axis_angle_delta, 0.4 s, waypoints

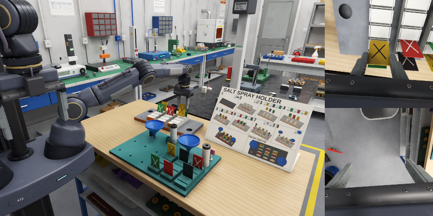R 376 -30 381, 0 0 -100, 0 100 0, 110. L 201 804 118, 0 0 -100, -100 -8 0, 44. Base. Camera 869 -176 601, -60 70 -39, 76 65 0

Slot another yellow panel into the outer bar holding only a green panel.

right position: 0.0 0.0 0.0; rotation: 0.44 -0.90 0.05 0.1
left position: 0.0 -0.1 -0.3; rotation: 1.00 -0.01 -0.05 0.3; gripper: 3.4
base: 0.0 0.0 0.0
